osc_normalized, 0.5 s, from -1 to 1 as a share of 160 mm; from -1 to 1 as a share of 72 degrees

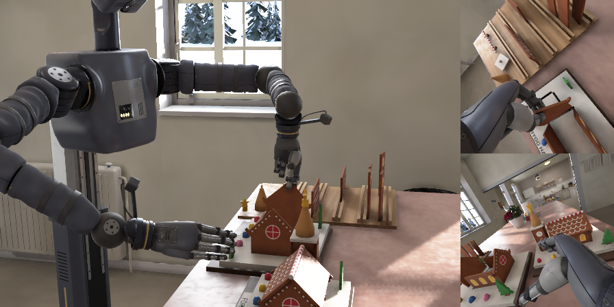R 533 -235 1024, 13 89 -44, 98 -4 20, 96, tips 15 -12 123, 21 106 124, 4 106 125, -13 107 122, -28 104 102. L 536 156 1045, 10 -51 -85, 24 -82 52, 1, tips 15 -37 124, 23 -54 125, 7 -53 125, -10 -43 56, -22 -42 51. Base. Camera 1211 -1238 1480, -51 83 -22, 85 52 -2

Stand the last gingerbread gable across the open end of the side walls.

[0.000, 0.000, 0.000, 0.000, 0.000, 0.000, -1.00, 0.000, 0.000, 0.000, 0.000, 0.000, 0.000, 0.000, 0.000, 0.000, 0.000, 0.000, 0.000, 0.000, 0.000, 0.000, 0.011, -0.035, -0.072, -0.027, -0.025, -0.026, 1.00, 0.000, 0.000, 0.000, 0.000, 0.000, 0.000, 0.000, 0.000, 0.000, 0.000, 0.000, 0.000, 0.000, 0.000, 0.000, 0.000, 0.000, 0.000]
